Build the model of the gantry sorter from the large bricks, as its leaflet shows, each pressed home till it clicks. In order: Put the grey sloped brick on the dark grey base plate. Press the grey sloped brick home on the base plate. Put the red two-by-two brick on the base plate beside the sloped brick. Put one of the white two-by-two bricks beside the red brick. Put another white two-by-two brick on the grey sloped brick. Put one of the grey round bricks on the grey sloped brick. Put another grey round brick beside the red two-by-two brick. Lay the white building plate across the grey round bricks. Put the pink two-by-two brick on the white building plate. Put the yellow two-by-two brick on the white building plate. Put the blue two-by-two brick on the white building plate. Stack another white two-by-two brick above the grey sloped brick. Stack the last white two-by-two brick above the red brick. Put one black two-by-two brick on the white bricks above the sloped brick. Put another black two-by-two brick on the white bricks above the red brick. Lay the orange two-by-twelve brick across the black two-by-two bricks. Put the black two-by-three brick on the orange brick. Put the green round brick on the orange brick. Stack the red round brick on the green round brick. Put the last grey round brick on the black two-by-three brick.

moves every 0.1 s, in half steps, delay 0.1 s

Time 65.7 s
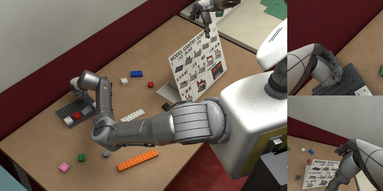C547 R572701536500600500462500593104t509490633i525612635m507613635r489613631e664661538 L446815537499600500564501423022t515469634i526431635m506431635r489453560e489752434

Lt503460482
Lt503460482
Lt503460482
L503502498t503460482
L505512497t503460482
L505516497502500499500t502460482
L503512498t502460482
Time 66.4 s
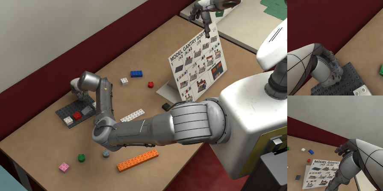C547 R572701536500600500462500593104t509490633i525612635m507613635r489613631e664661538 L446818537499600500564501423022t515469634i526431635m506431635r489453560e490752434

L503506498t502460482
L508502497t502460482
L506498498t502460482
L504498502t502460482
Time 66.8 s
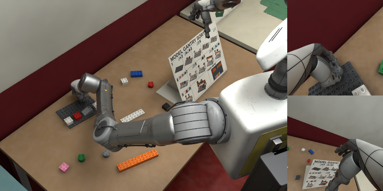C547 R572701536500600500462500593104t509490633i525612635m507613635r489613631e664661538 L446819537499600500564501423022t515469634i526431635m506431635r489453560e491753434

L500498503t502460482
L497498500t502460482
L497500495t502460482
L500500493t502460482
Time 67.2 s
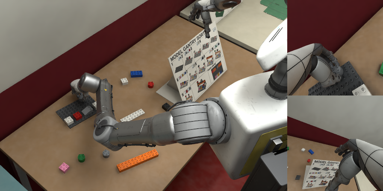C547 R572701536500600500462500593104t509490633i525612635m507613635r489613631e664661538 L446819537499600500564501423022t515470634i526431635m506431635r489453560e491752435

L503500493t502460482
L505500497t502460482
L504504499t502460482
L504508499t501460482
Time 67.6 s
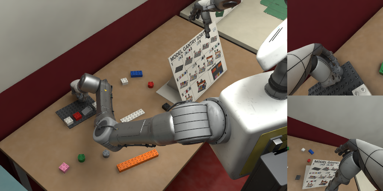C547 R572701536500600500462500593104t509490633i525612635m507613635r489613631e664661538 L446819537499600501564501423022t515470634i526431635m506431635r489453560e491753434

L503512498t501460482
L503518498t501460482
L503518498t501459482
L503514498t501460482
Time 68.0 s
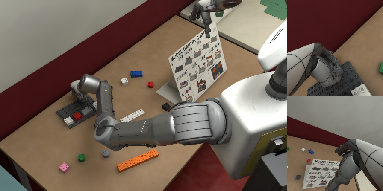C547 R572701536500600500462500593104t509490633i525612635m507613635r489613631e664661539 L446820537499600501564501423022t515470634i526431635m506431635r489453560e491753435

Lt501459482
Lt501459482i497522492
Lt501459482
L505510497t500478493i498511497m500510496
L505502497t500501500i499500500m500501500e496496501
L505496497i499499500m500499500
hold
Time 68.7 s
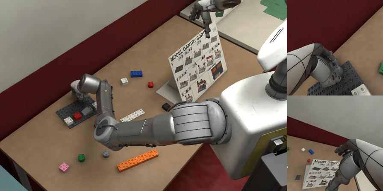C547 R572701536500600500462500593104t509490633i525612635m507613635r489613631e664661538 L446820537499600500564501423025t515472634i526430635m506430635r489453560e490752434

L502496496t500499500i500499500
L502494496t500500499m500499500
L503490498t499504500i500495500m500495500
L502484499t499508500i500490500m500491500r500502505
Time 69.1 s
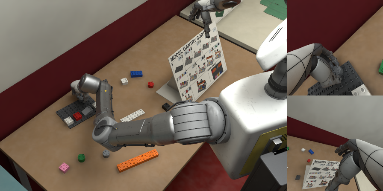C547 R572701536500600500462500593104t509490633i525612635m507613635r489613631e664661538 L446820537499600500564501423028t515473634i526428635m506429635r489453560e490752434

L505470497i500490500m501491500
L509454491500502500500i500495500r500501506
L524444475500506500500t500501500r500501506
L547446449500512500500i500501500r500501505
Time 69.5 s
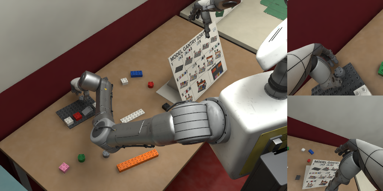C547 R572701536500600500462500593104t509490633i525612635m507613635r489613631e664661538 L447812536499600501563501422045t514480634i526418635m507419635r489455566e487752428

L564454432499518498500r500501503
L573468423499520498500r500501502
L576482421499520498500
L578492420499520498500e488502418
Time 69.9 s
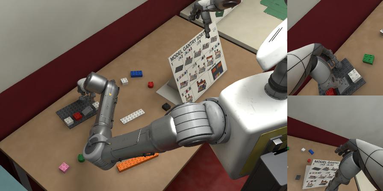C547 R572701536500600500462500593104t509490633i525612635m507613635r489613631e664661538 L459804523498600501554502416045t514480634i526419635m507419635r489456571e484754413

L578496420496522498500e490498421
L577498418496522498500e497498424
L576500421498520497500e501498426
L578504420499520498500
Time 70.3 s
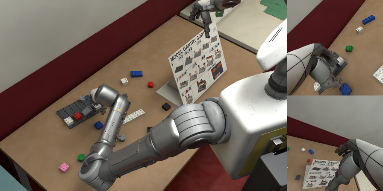C547 R572701536500600500462500593104t509490633i525612635m507613635r489613631e664661539 L477803504498600501539501408045t514480634i526419635m507419635r489457571e483755390

L578510420499522498500
L576516421498522497500
L569522428498518497500
L557530442499514498500
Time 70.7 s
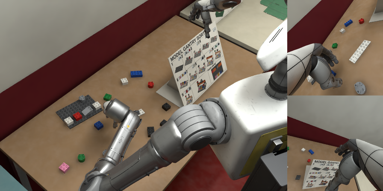C547 R572701536500600500462500593104t509490633i525612635m507613635r489613631e664661539 L493805487499600500524501403045t514480634i526419635m507419635r489457572e486755374

L538534463499510498500
L519530482
L507518493
L505508497
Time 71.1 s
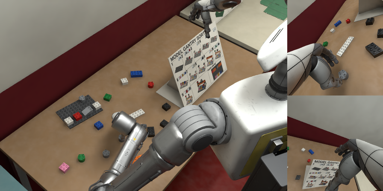C547 R572701536500600500462500593104t509490633i525612635m507613635r489613631e664661539 L499812481500600500519500402045t514480634i526419635m507419635r489457572e489756369

hold
hold
hold
L500520497t501497500i500504500m500503500
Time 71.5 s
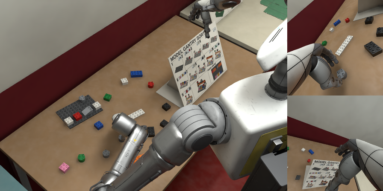C547 R572701536500600500462500593104t509490633i525612635m507613635r489613631e664661539 L500812480500600500519500402045t514480634i526419635m507419635r489457572e489756369

L499540498t501495500i500505500m500505500
L502540499i500505500
L502528499t501496500i500505500m500505500
L502516499t501497500i500505500m500505500
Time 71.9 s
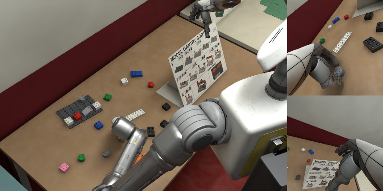C547 R572701536500600500462500593104t509490633i525612635m507613635r489613631e664661539 L499820480500600500519500402035t514476634i526424635m507424635r489457572e492759369

Lt501497500i500505500m500505500
Lt501497500i500505500m500505500
Lt501496500i500505500m500505500
Lt500499500i499501500m500501500
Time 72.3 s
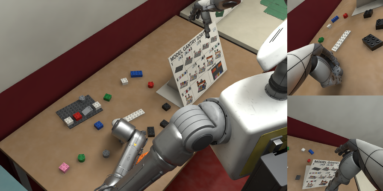C547 R572701536500600500462500593104t509490633i525612635m507613635r489613631e664661539 L499821480500600500519500402028t515473634i526430636m507429635r489457572e493759369

Lt501484496i498507498m500506497r500500498
Lt503468489i497515495m499514494r500500497
Lt505458482i497521492m499519491r500500497
Lt504460483m499519491r500500497
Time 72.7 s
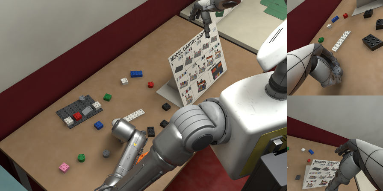C547 R572701536500600500462500593104t509490633i525612635m507613635r489613631e664661539 L499821480500600500519500402023t515470634i525431636m506431635r489457569e493759369

Lt505459482i497523491m499521490r500500497
L502494499t504460482r500500497
L498476501t504460482r500500497
L487454507500498500500t504460482m501520491r500499497
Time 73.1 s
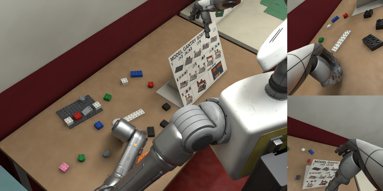C547 R572701536500600500462500593104t509490633i525612635m507613635r489613631e664661539 L499820480500600500519500402022t515470634i526431636m505432635r489457565e492758369

L465446520500492500500t504460482i496523491r500499497
L443446534500488500500t504460482e460476536
L425458544500484500500t504459482r500499498e459478546
L418472547500484500500t504459482
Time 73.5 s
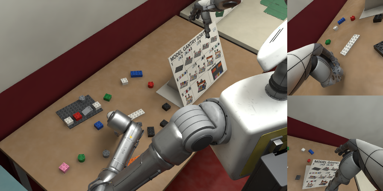C547 R572701536500600500462500593104t509490633i525612635m507613635r489613631e664661539 L490809486500600500525500403023t515470634i526431636m508431635r489456562e484754375

L416480548500482500500t504459482r500499499
L416484548501482502500t504459482r500498499
L416490548501482502500t504459482
L416492548501482502500t504459482
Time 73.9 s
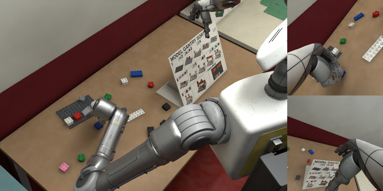C547 R571701536500600500462500593104t509490633i525612635m507613635r489613631e664661538 L471806497501600500538500407023t515470634i526431636m508431635r489454560e480752386

L416494548501482502500t504459482
L417498549501482502500t504459482
L417502549501482502500t504459482
L416504548501482502500t504459482
